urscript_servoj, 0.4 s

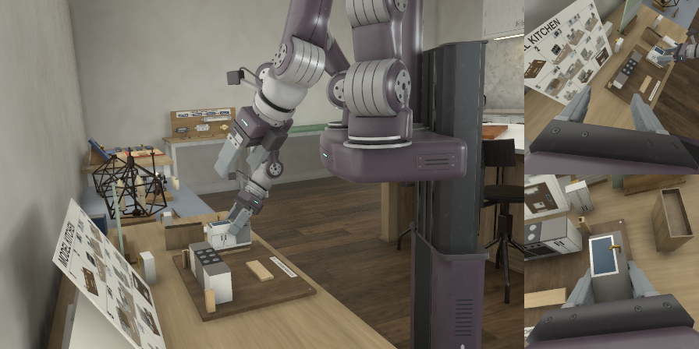R joints 15 30 80 74 144 44 -4, 421 -187 888, 60 27 -75, 41 -91 0, 56. L joints 48 0 27 132 70 45 30, 329 267 1155, 51 -43 -75, -64 -77 0, 71. Torso joints 857. Base. Camera 244 1017 1276, 6 -98 -19, -100 -5 -5
servoj([0.2541, 0.5316, 1.3955, 1.2832, 2.5095, 0.7743, -0.0649]) # right
rq_move(103) # right
servoj([0.8416, 0.0033, 0.4729, 2.3032, 1.2155, 0.7841, 0.5229]) # left
rq_move(62) # left
set_torso([0.857])
set_base([0.000, 0.000, 0.0000])

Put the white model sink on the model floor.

servoj([0.2583, 0.5740, 1.3925, 1.2474, 2.5077, 0.7781, -0.0686]) # right
rq_move(130) # right
set_base([0.000, 0.000, -0.0001])
